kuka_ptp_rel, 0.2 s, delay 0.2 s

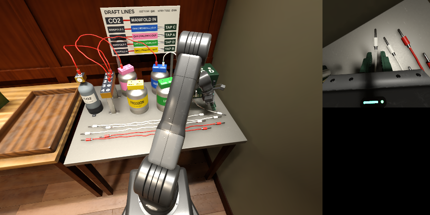R joints 23 57 78 -40 51 -65, 542 -379 54, -17 -47 -87, -94 35 0, 21. Torso joints 403. Base. Head -2 45. Camera -87 -5 697, 71 -3 -71, -4 -100 0

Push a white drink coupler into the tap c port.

PTP_REL {A1 1.99, A2 1.40, A3 0.36, A4 -2.00, A5 -3.05, A6 -1.15}
